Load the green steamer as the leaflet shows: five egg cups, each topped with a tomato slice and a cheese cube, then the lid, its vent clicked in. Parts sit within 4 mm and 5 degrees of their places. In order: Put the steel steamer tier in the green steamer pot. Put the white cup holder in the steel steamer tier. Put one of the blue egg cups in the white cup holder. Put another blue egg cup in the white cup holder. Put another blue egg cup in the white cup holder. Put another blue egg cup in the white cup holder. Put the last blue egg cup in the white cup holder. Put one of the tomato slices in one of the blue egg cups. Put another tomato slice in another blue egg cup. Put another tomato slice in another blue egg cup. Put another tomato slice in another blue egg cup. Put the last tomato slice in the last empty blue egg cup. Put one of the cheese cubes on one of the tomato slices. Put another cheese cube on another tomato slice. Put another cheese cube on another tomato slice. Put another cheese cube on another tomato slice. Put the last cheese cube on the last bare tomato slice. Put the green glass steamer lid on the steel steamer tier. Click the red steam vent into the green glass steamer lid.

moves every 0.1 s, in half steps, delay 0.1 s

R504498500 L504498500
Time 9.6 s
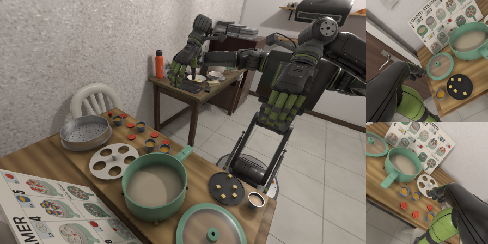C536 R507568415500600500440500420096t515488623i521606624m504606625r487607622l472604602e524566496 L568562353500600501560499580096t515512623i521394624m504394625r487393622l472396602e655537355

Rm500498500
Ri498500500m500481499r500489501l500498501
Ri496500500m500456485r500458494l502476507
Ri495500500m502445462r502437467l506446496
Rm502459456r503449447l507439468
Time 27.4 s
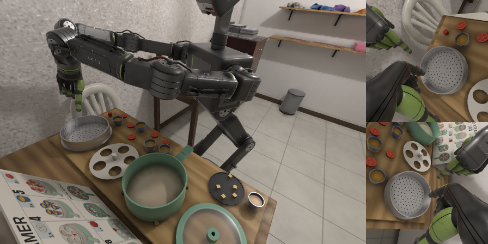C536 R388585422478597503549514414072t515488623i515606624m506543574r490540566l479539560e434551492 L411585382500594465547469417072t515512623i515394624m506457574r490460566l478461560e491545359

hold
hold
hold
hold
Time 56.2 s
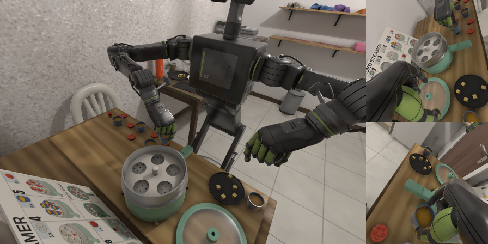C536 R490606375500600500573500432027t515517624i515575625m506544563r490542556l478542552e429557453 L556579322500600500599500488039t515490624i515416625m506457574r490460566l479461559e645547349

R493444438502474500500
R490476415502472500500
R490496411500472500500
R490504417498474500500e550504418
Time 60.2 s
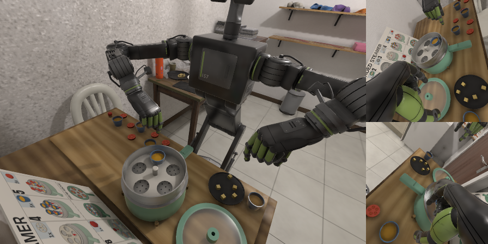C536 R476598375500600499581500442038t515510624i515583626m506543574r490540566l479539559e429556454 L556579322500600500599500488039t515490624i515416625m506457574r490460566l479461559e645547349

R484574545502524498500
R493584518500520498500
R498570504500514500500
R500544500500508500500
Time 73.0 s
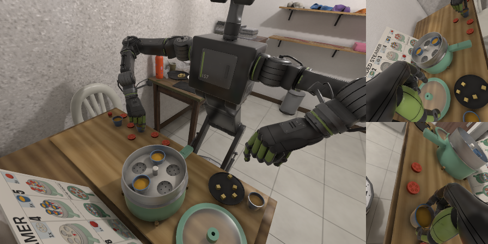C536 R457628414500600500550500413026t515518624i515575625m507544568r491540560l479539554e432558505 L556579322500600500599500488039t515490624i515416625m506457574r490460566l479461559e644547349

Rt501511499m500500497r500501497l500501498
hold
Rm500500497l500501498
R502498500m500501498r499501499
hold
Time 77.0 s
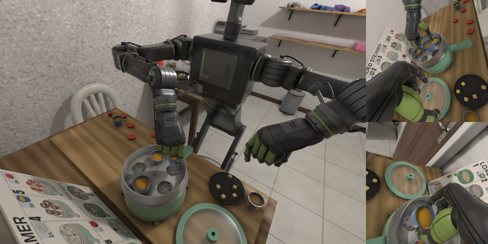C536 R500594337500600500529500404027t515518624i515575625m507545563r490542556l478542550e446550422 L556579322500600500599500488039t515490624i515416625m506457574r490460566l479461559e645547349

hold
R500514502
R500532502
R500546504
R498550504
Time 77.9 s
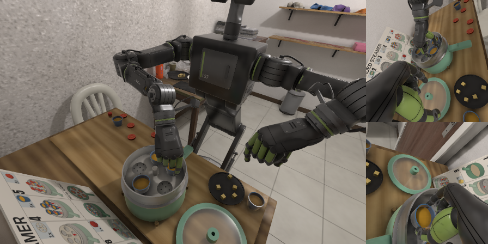C536 R500607337500600500529500404028t515518624i515575625m507545563r490542556l478542550e446558422 L556579322500600500599500488039t515490624i515416625m506457574r490460566l479461559e645547349

Rt500497500i500503500
Rt500495500i500505500
Rt500495500i500505500m500499505r500500503l500499503
Rt500497500m500498507r500499504
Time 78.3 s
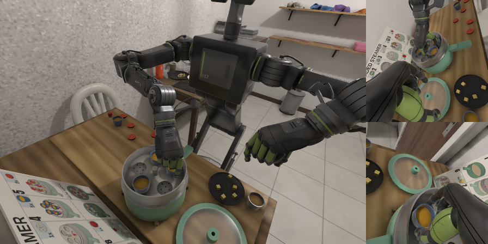C536 R500608337500600500529500404032t515515624i515579625m507545563r490542556l478542550e446558422 L556579322500600500599500488039t515490624i515416625m506457574r490460566l479461559e645547349

Ri500501500m500498507r500498507l501498506
Rm500500506r500500504l500499503
Rm500500505r500500504
Rr500500502l500500502
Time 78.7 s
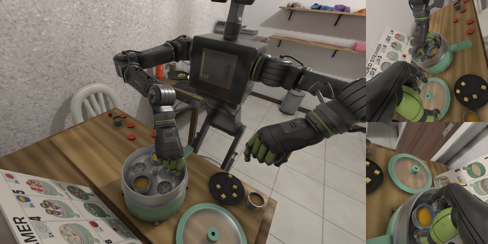C536 R500608337500600500529500404036t515512624i515582625m507543571r490541562l478540556e446558422 L556579322500600500599500488039t515490624i515416625m506457574r490460566l479461559e645547349

Rr500500502
Rr500500502
R500494502l501500502
R500480502r500499501
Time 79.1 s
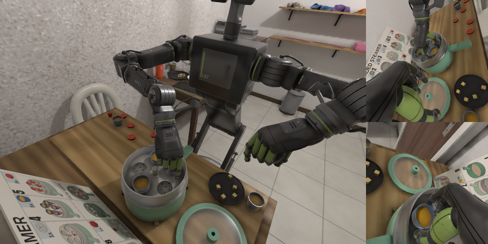C536 R500608337500600500529500404036t515512624i515582625m507543574r490541565l478540558e446558422 L556579322500600500599500488039t515490624i515416625m506457574r490460566l479461559e645547349

R498464506
R483450525e483468515
R462446546500502500500t500499500i500501500
R443464567500506500500
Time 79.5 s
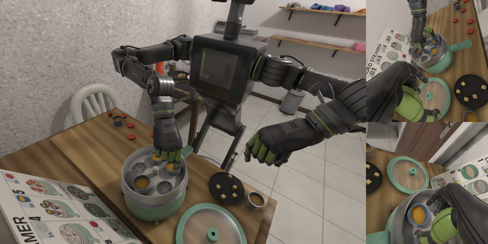C536 R497599340500600500529500404036t515512624i515582625m507543574r490540566l479539559e444554424 L556579321500600500599500488039t515490624i515416625m506457574r490460566l479461559e645547349

R432488581500506500500
R428496585500506500500
R428498585500506500500t500499500i500501500e455498594
R430500583502506500500e463496594
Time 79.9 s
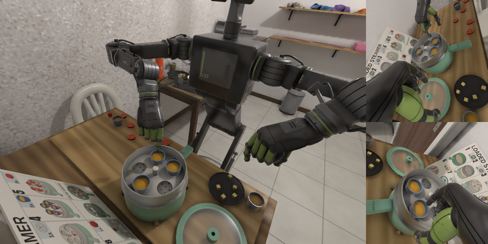C536 R482596357500600499524499403037t515511624i515582625m507543574r490540566l479539559e433552442 L556579322500600500599500488039t515490624i515416625m506457574r490460566l479461559e645546349

R430502583502506500500e469496601
R428506585500506500500
R428510587500506500500
R428516585502506500500
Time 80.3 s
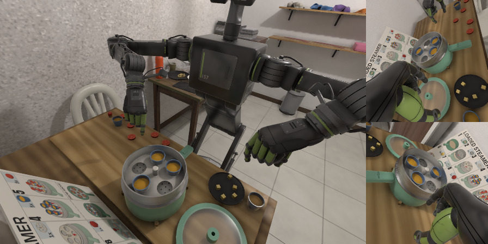C536 R467598375500600499519499402038t515510624i515583625m507543574r490540566l479539559e426552465 L556579322500600500599500488039t515490624i515416625m506457574r490460566l479461559e645548349

R428522583502506500500
R430522581500506500500
R430522581500506500500
R430522581502506500500e522490593
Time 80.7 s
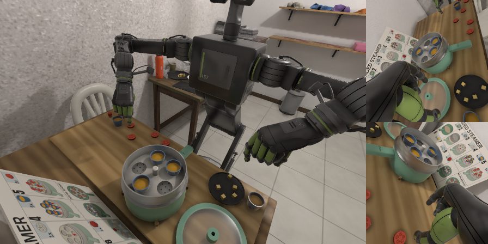C536 R451602394500600499515499401038t515510624i515583625m507543574r490540566l479539559e427553489 L556579322500600500599500488039t515490624i515416625m506457574r490460566l479461559e644547349

R430524581502504500500
R430522581500506500500
R430526581500506500500
R436530575500506500500
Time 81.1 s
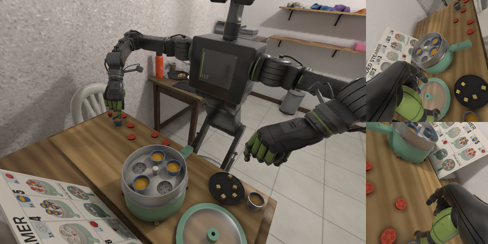C536 R435608412500600499510499401038t515510624i515583625m507543574r490540566l479539559e433552509 L556579322500600500599500488039t515490624i515416625m506457574r490460566l479461559e644547349

R443538567500506500500
R466540538500504500500
R487536513
R500520500502502502500
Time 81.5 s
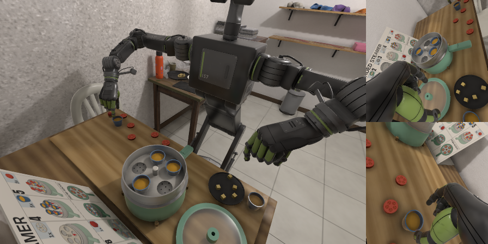C536 R425617423500600499507499400038t515510624i515583625m507543574r490540566l479539559e439551519 L556579322500600500599500488039t515490624i515416625m506457574r490460566l479461559e644547349

R502506500
R502498500500500500500
R502498502
hold
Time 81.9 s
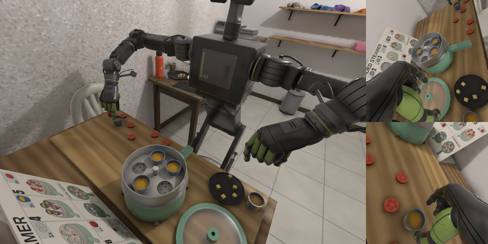C536 R425618423500600500506500400038t515510624i515583625m507543574r490540566l479539559e438551518 L556579322500600500599500488039t515490624i515416625m506457574r490460566l479461559e644547349

R502500502
R502508502
R502520502
R502530502
R502534502
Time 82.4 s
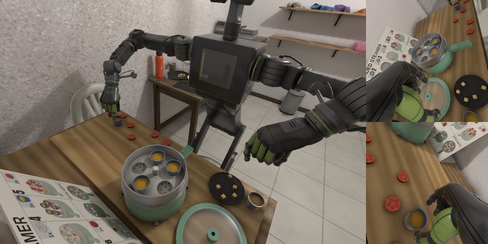C536 R425621423500600500506500400038t515510624i515583625m507543574r490540566l479539559e438551518 L556579322500600500599500488039t515490624i515416625m506457574r490460566l479461559e644547349

R502528502
R502522502
R500510502
hold
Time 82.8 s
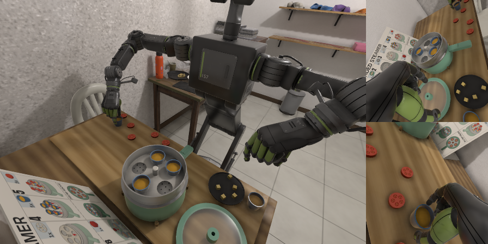C536 R426628423500600500506500400038t515510624i515583625m507543574r490540566l479539559e437553517 L556579322500600500599500488039t515490624i515416625m506457574r490460566l479461559e644547349

hold
Rt500505500i500495500
hold
Rt500505500i500495500
Rt500504500i500495500
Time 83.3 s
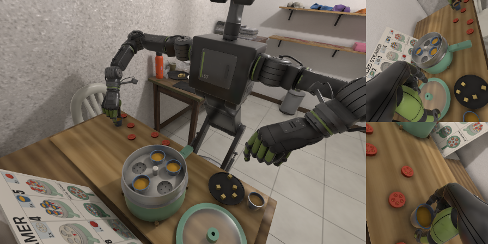C536 R425628424500600500506500400033t515513624i515580625m507543574r490540566l479539559e437553516 L556579322500600500599500488039t515490624i515416625m506457574r490460566l479461559e644547349

Rt500503500i500495500
Rt500503500i501500500
Rt501502500i501497500
Rt501506499i501492499m500500498r500500498l500500499
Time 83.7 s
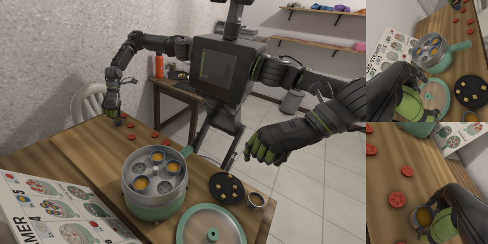C536 R425628423500600500506500400029t515516624i515577626m507543574r490540566l479539559e437553516 L556579322500600500599500488039t515490624i515416625m506457574r490460566l479461559e644547349

Rt501510499i501487498m500500497r500500497l500500497
R502500500t501511498m500500497
Rt501513498i501488498m500500497r500500497l501500497
Rm500500497r500500497
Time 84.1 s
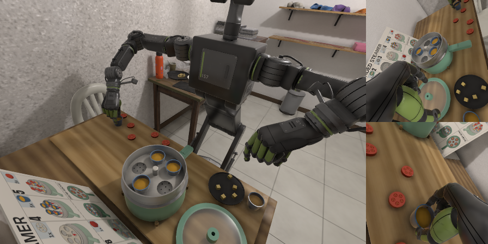C536 R425628423500600500506500400027t515517624i515575625m507543571r490540563l479540557e437553516 L556579322500600500599500488039t515490624i515416625m506457574r490460566l479461559e644547349

Rm500500497l501501498
Rm500500497r500500497l500500498
hold
Rm500500497r500501497l500500498
hold
